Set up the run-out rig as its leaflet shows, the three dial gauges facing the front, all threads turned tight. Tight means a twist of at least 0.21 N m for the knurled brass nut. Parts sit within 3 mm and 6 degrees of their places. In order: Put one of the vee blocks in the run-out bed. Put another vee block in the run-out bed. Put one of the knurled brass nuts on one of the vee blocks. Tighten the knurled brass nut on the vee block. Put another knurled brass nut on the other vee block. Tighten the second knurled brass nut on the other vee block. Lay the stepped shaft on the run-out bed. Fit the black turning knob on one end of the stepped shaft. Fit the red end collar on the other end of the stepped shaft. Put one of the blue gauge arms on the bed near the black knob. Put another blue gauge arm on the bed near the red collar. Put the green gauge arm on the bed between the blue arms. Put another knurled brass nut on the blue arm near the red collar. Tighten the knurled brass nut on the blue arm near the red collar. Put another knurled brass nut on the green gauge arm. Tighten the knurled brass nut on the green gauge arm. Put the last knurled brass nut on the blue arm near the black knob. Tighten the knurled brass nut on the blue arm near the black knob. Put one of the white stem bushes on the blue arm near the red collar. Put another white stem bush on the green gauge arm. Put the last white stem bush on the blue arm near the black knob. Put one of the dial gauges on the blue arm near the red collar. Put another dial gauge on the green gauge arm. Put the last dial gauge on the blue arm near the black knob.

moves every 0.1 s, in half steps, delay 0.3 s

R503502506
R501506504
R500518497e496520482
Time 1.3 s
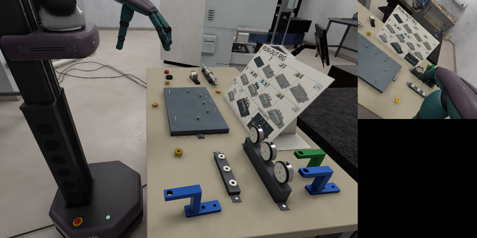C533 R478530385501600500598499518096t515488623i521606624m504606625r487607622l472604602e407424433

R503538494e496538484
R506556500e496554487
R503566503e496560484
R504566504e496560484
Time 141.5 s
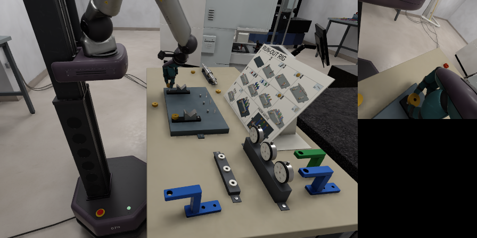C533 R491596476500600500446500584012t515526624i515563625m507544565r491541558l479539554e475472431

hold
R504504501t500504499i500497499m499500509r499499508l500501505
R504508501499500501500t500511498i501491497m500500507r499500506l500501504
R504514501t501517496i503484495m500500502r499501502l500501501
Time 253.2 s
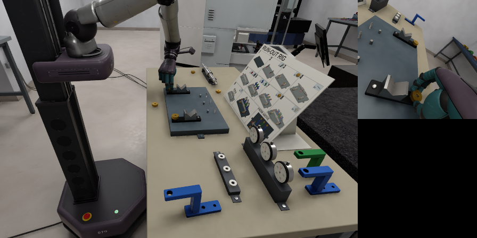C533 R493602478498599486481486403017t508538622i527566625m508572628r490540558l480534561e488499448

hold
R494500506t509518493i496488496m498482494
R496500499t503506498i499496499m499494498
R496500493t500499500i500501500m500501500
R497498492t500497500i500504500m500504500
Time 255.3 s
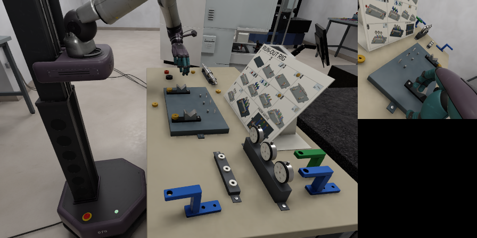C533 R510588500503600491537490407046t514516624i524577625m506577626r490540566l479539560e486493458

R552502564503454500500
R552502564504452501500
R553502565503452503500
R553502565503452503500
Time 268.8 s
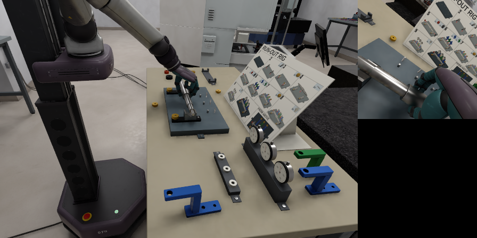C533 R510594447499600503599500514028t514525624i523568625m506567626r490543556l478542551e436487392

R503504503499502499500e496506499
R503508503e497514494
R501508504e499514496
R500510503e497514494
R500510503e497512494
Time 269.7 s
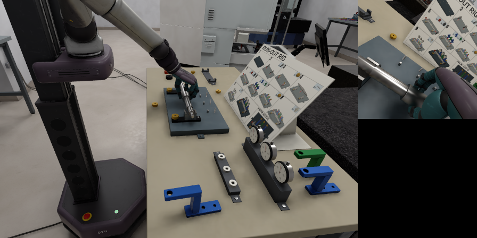C533 R510598447500600503599500513028t514525624i523568625m506567626r490543556l478542551e438492390

R501494501 B500500500
hold
hold
hold
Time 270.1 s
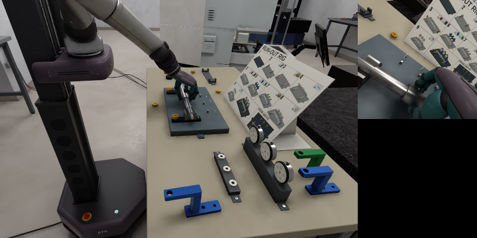C533 R510599447500600503599499513027t514525624i523567625m506567625r490543556l478542551e438493389

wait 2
R503496500
R501498499
hold
R503500500
hold
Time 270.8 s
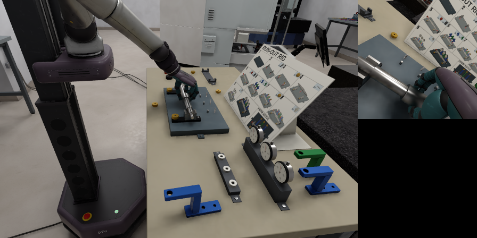C533 R510599448500600503599500514027t514525624i523567625m506567625r490543556l478542551e438493389

hold
R501494501 B500500500
hold
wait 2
R501502504t505537484i498482494m499481491
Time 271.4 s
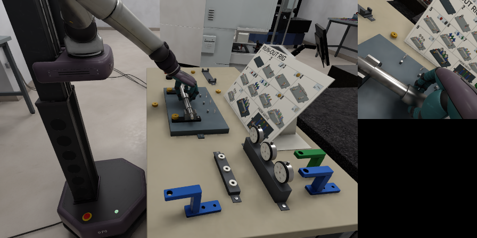C533 R510599447500600503599499514027t514525624i523567625m506567625r490543556l478542551e438493389

Rt502517496i499492498m500492497
Rt500499500i500501500m500501500
Rt500497500i500503500m501503500
Rt500496499i500505500m500505500
Rt501491500i500511500m500510500r500499504l501498502
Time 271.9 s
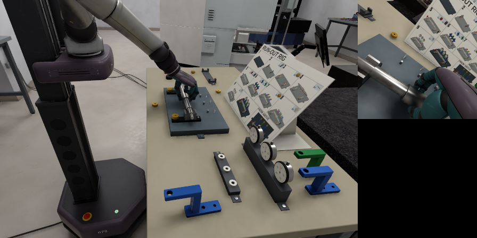C533 R510599447500600503599499514028t514524624i523567625m505567625r490543556l478542551e438493389

Rt501493500i500508500m500508500r500499503l500499502
Rt501497501i500503500m500504500r500498507l500499504
Rt500501500r500499504l500499503
R501490501l501497504
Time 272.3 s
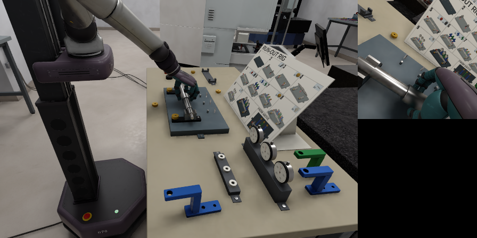C533 R510599448500600503599499514039t514519624i523573625m506573626r490542556l478542551e438493390

R501474499r500500502l501498503
R501456499r500500502l501499504
R501450499r500500502e473432535
R501460501r500500502e477448528
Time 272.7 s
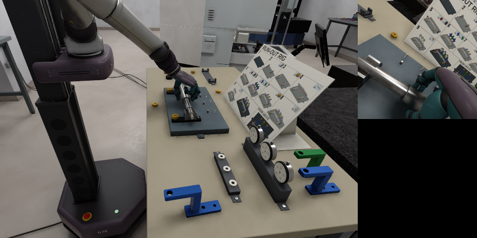C533 R510599448500600503599500514046t515516624i523577625m506577626r490541562l478540556e438492390

hold
hold
Rr500500501
hold
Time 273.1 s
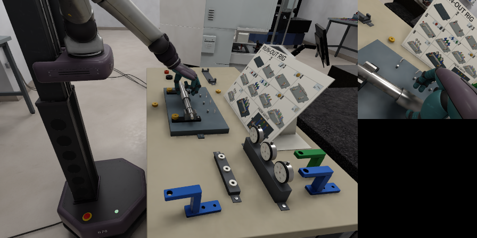C533 R510591447500600503599499514045t515516624i523577625m506577626r490541565l479539559e434481396

hold
Rt500498501i500503501m500497499
Rt500491502i498512502m499484490
Rt500481501i495521501m499472474
Rt500476498i494523498m500471457
Rt500480497i494516496m500483463
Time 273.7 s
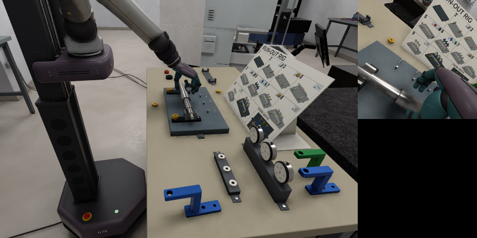C533 R510590447500600503599500514046t515516624i523577626m506576625r490541566l479539560e434481396

Ri498509497m500495480
Ri498504499m501498493
Rm501500495
R503500503t500503501i498496501
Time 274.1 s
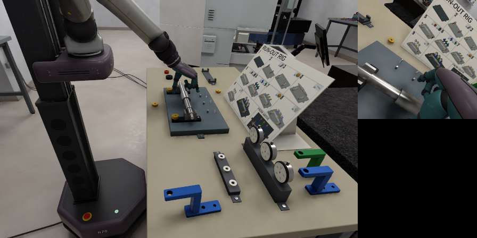C533 R510590447500600503599500514066t515492624i517602625m505544584r490541566l479539560e434481396

R500484511t500512501i499483501
R497462525497502500500
R488464559494504500500t500513501i500489500
R480482596492508500500t500512500i500489500e539492526
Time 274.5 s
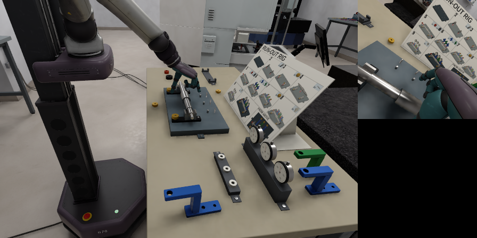C533 R510590447500600503599500514071t515488623i516605624m506543575r490541566l479539560e434481396

R474504622489510500500t500513500i500494500e576520523
R473512631489510500500t500511500e603528536
R473514634487510499500t500501500i500497500e617524561
R471514636489510500500t501513499i501482498m500500498r500500498l500501499e624522583
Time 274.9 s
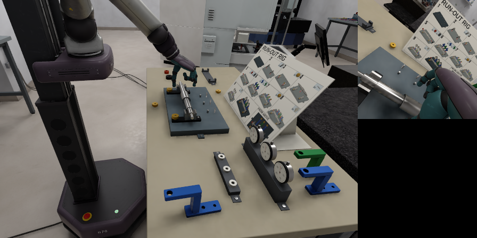C533 R508585457500600500599500511043t515506625i515583626m506543574r490541566l479539560e440477402

R473514634487510499500t500499500i500498500m499500500r500499500l500501500e623524604
R471514633489510500500t501519497i501483497m500500499r500500499l500501499e615524619
R471516633489510500500t500497500i500508501m500500501r500500501l500500501e605528632
R471516633487510501500e594532643
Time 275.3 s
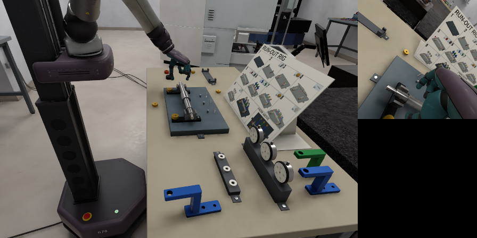C533 R503587476500600494600500505032t515513625i515577625m506543574r490541566l479539559e456481410

R471516633487510501500i499511501e580536649
R471516633487510501500e564538653
R471516633489510500500e549540652
R471516633489510500500e535542651
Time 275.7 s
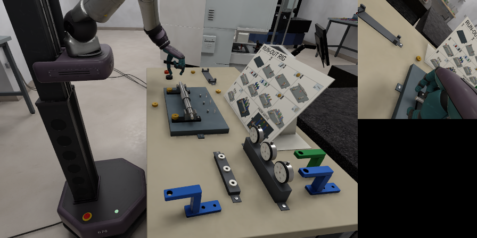C533 R498589498500599487600500499026t515519624i516575625m506543574r490540566l479539560e476486432

R471520633489510500500e522546650
R473526629487512501500e512548643
R478542600e507554617
R487556564493506501500
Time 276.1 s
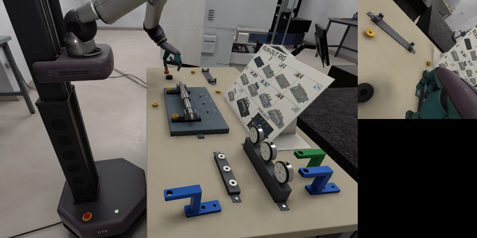C533 R493592520499598480600500493031t515515624i515579625m506543574r490540566l479539560e486493459

R496552527
R500534508
hold
hold
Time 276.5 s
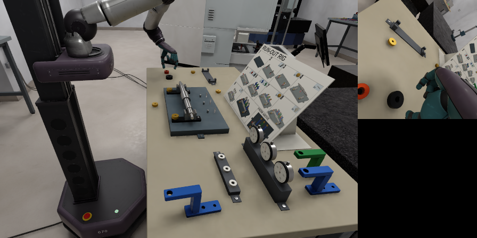C533 R489599538497597474599500487031t515515624i515579625m506543574r490540566l479539560e488504482

hold
R503506506490500501500
R504510507479500504500
R503516511467500504500
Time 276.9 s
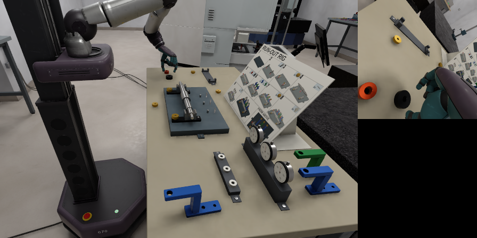C533 R489601538497597474599500487031t515515624i515579625m506543574r490540566l479539560e488505483

R503520511460500505500
R503528511458500505500
R501536510460500505500
R501544507472500503500
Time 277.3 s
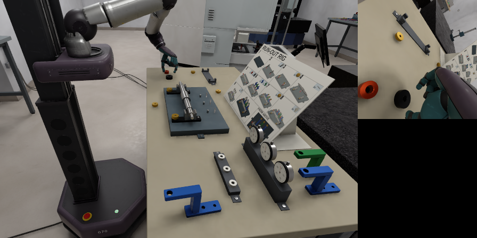C533 R489603539495591460599500487031t515515624i515579625m506543574r490540566l479539560e486508490

R503546506484500501500
R503534503
R503520503
hold
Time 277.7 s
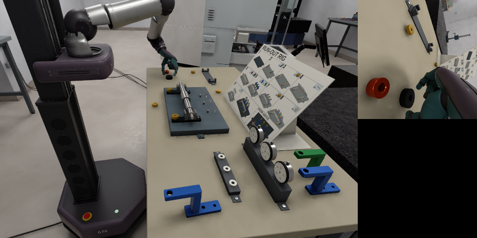C533 R489609539492582443599500487031t515515624i515579625m506543574r490540566l479539560e484515500

hold
hold
hold
hold
hold
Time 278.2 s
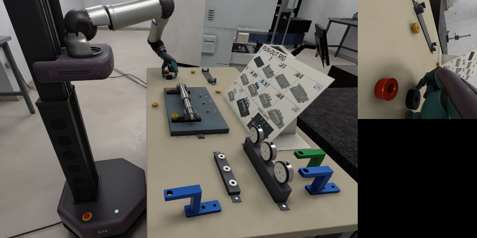C533 R489611539492582443599500487031t515515624i515579625m506543574r490540566l479539560e484517501

R503502503
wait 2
Rt500506500i500495500
hold
Ri500495500
Rt500504500i500495500
Rt500499500i500498500
Rt500506499i501493499m500500499r500500499l500500499
Rt501514497i502486497m500500497r500500497l500500497
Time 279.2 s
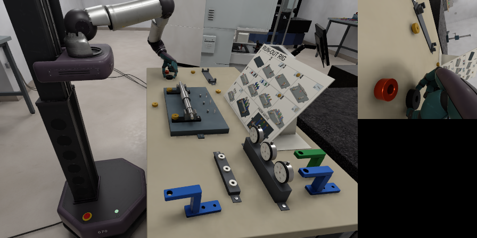C533 R489611539492582443599500487024t515520624i515575625m506543574r490540566l479539560e484517501

Rt501521495i502481495l501500497
Rm500500497r500500497
Rt501520495i502481495m500500497r500500497l501501498
Rm500500497l501500498
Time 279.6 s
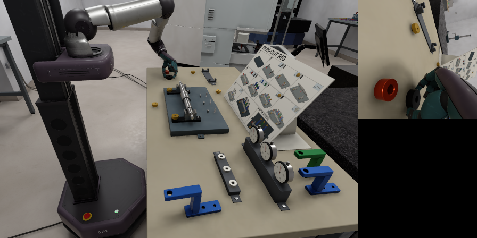C533 R489611539492582443599500487022t515521624i515573625m506543572r490540564l478539558e484517501

Rm500500497r500500497l500500498
Rm500500497r500500497l500500498
hold
Rm500500498l501498500
hold
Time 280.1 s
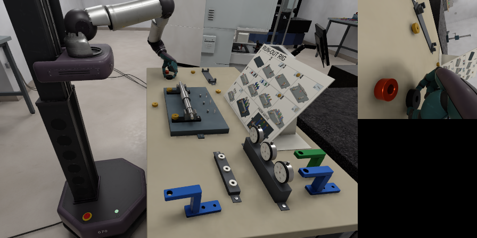C533 R489611539492582443599500487021t515522624i514572625m506543568r490540560l479540555e484517501

hold
Rl501500500
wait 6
R501480499
R501456490503500500500e497452480
R504434462510502501500e500414446
R507426431516502504500
R509420404520504506500
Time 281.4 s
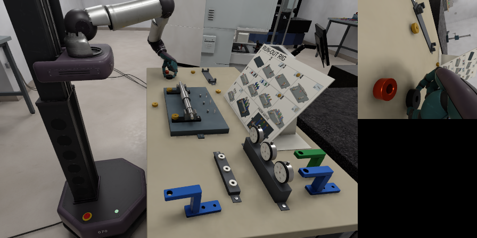C533 R489609539492582443599500487021t515522624i514572625m506543565r490540559l480538554e484516501

R512420393523504506500
R512426387525504506500
R515434384527504507500
R520448378528504509500e458422316
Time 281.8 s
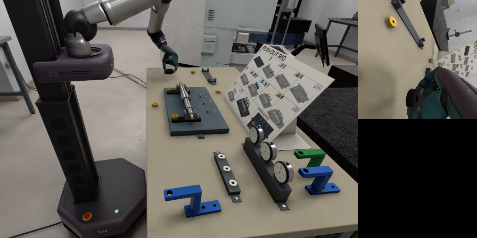C533 R490595525490588453599504486021t515522624i514572625m506543565r490540559l480538554e484497482

R527462374531504509500e443436309
R532474370531506509500e427450307
R533480369534506509500e408460313
R533482369532506510500e391472318
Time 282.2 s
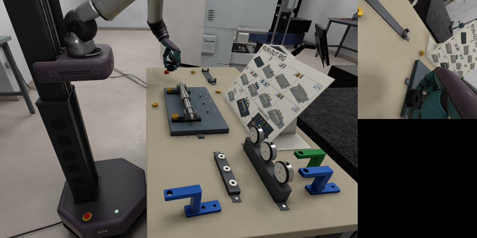C533 R493586508486593466598509485021t515522624i514572625m506543565r490540559l480538554e481485460

R533482369534506509500e378486328
R535484367534506509500e368500341
R535484367534506509500e364516354
R536486366534504509500e365534366
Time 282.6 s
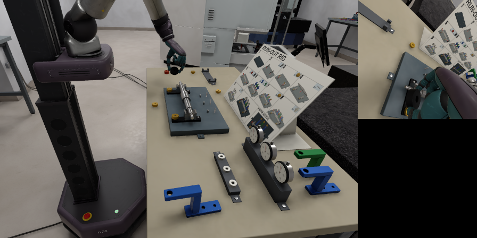C533 R498582486480597486597518484021t515522624i514572625m506543565r490540559l480538554e467478428

R535490367535506510500e372554376
R535496364537506511500e382576386
R533502366541506513500
R530510366542506514500
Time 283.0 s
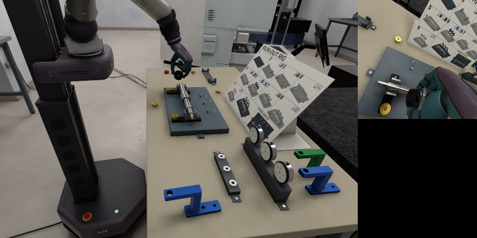C533 R504579461474596508595527486021t515522624i514572625m506543565r490540559l480538554e441482398

R529514367542506514500e425636419
R529516367541506516500
R527518369542506517500
R527518369544506516500
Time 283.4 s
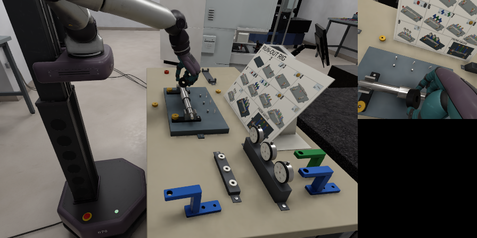C533 R509579439467589532592538490021t515522624i514572625m506543565r490540559l480538554e426500382

R527520371544506516500
R529526373542506514500
R527538380541506516500
R523558398537506514500e544608507
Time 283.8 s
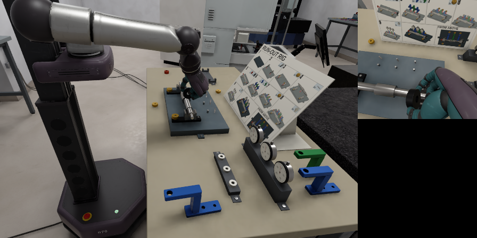C533 R512581420462576552589546497021t515522624i514572625m506543565r490540559l480538554e422516376

R520576421532504516500e551654523
R510582456527504513500e542660528
R503574492520504511500e524624527
R497550511511502509500
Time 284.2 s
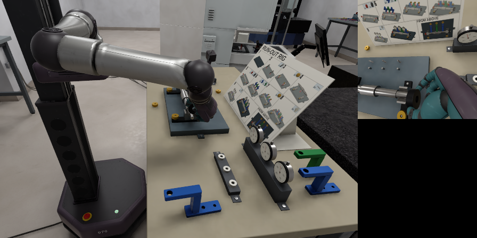C533 R517589399458556571584554507021t515522624i514572625m506543565r490540559l480538554e429539376

R499524516
hold
hold
hold
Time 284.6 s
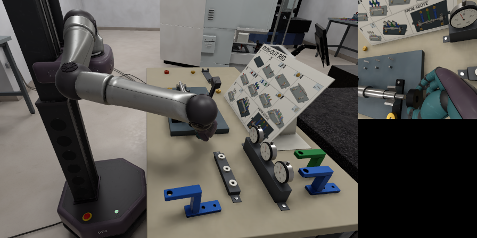C533 R517598398456547577581557511021t515522624i514572625m506543565r490540559l480538554e432554380

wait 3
R500500503
hold
hold
R501500501
hold
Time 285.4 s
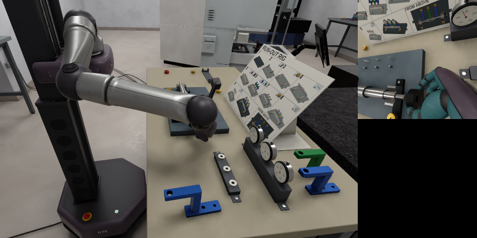C533 R517598398456547577581558511021t515522624i514572625m506543565r490540559l480538554e432555380

hold
R500500506501500499500
R501500510
R500500514
R501500516
R500500517503500500500
R500502517
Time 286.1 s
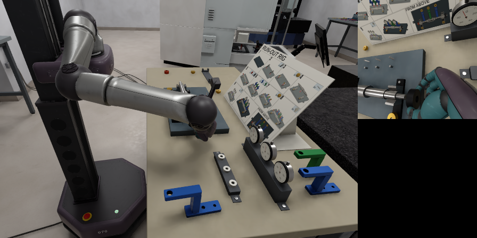C533 R517598399456547577581557511021t515522624i514572625m506543565r490540559l480538554e432555380

R500502517
R500502517
R498500518
R498500518
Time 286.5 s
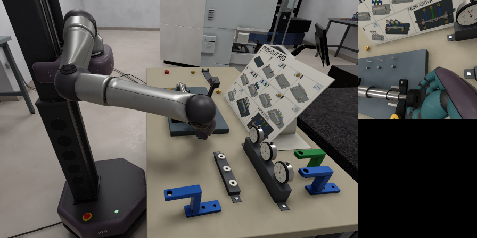C533 R517598401456546577581557512021t515522624i514572625m506543565r490540559l480538554e431556380

R500500517
R500500517
R500500517
R500500517
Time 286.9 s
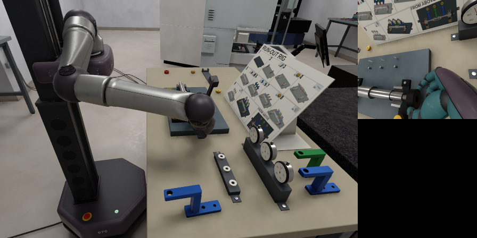C533 R516598404457546578581557512021t515522624i514573625m506543565r490540559l480538554e430557380

R500500517
R500500517
R500500517
R500500514
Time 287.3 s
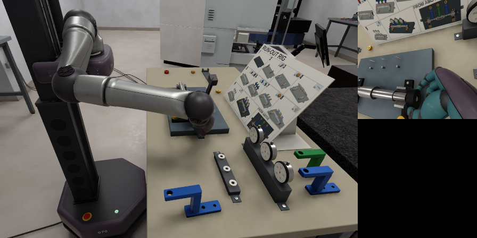C533 R516598406456546578581557512021t515522624i514573625m506543565r490540559l480538554e429557380

hold
hold
Rt502517496i503483496l500499500
Rt501508499i501492499l499500500
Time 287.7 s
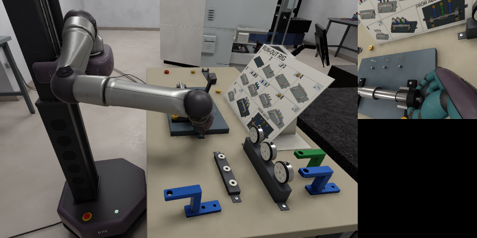C533 R516598409457546578581557512021t514522624i514573625m506543565r490540559l480538554e428557380

Rt500499500i500501500l500501500
Rt500497500i500502500l501500500
Rt500496500i500504500l501500500
Rt500496500i500504500
hold
Rt500497500m500500504r500500502l500500502
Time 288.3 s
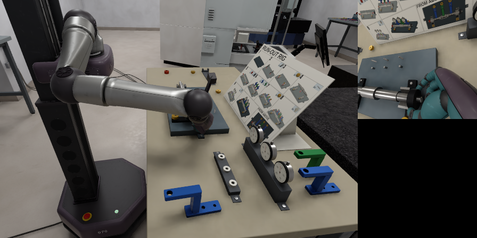C533 R516598409457546578581557512024t514520624i514575625m506543565r490540559l479538554e428557380

Rt501498500i501500500m500500506
R507496490i501500500m500500506r500501504l500501504
R516484476m500500505r500500504
R528460478499500496500r500500504l500501503
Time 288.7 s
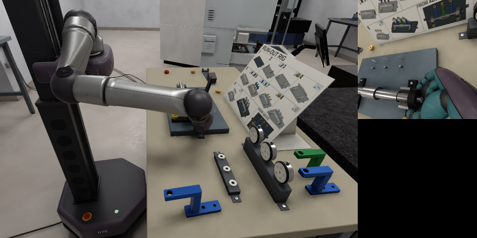C533 R516598409456546578581557512030t514517624i514578625m506543566r490540559l479538554e428557380

R537434495499500493500m500500502
R538412530497500489500r500500502
R534402560497500486500
R531398582496498484500m500500501
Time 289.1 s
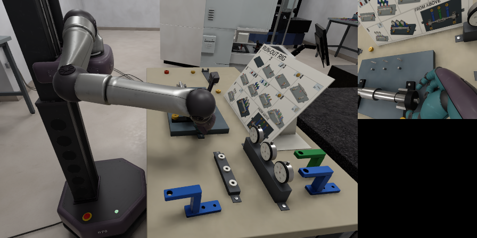C533 R518594405457546577582556512031t515515624i515578625m506543573r490540564l479539559e432554380

R528396591496498484500
R521400598496498484500
R508410605499500484500
R487428614499500484500
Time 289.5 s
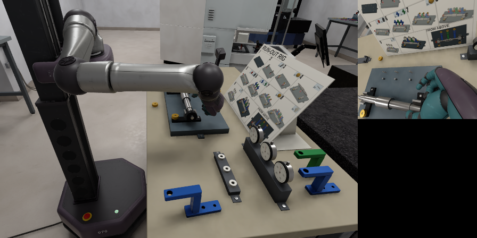C533 R524578415460551576586550511031t515515624i515578625m506543574r490540566l479539559e433548379

R467448623499500487500
R450464626499498490500
R443474627499500490500
R440478627499500490500
